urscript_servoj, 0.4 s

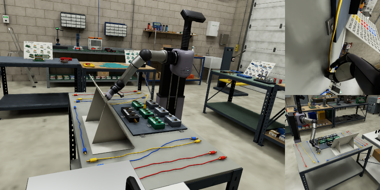R joints 105 49 -46 92 -20 54 -19, 209 -678 11, -18 -72 -67, 97 -24 0, 4, tips 12 28 105, 13 51 106, 6 37 62, -8 34 55. Torso joints 828. Base. Camera 1603 -760 503, -92 26 -29, 24 97 8
servoj([1.8385, 0.8637, -0.8052, 1.6105, -0.3545, 0.9355, -0.3321])
rq_move(243)
set_thumb([0.012, 0.028, 0.105])
set_index([0.013, 0.051, 0.106])
set_middle([0.006, 0.037, 0.062])
set_ring([-0.008, 0.034, 0.055])
set_torso([0.828])
set_base([0.000, 0.000, 0.0000])

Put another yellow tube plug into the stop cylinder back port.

servoj([1.9403, 0.7938, -0.9348, 1.6950, -0.4059, 0.9432, -0.2648])
rq_move(255)
set_thumb([0.013, 0.036, 0.102])
set_index([0.014, 0.045, 0.103])
set_middle([0.006, 0.037, 0.059])
set_ring([-0.008, 0.034, 0.052])
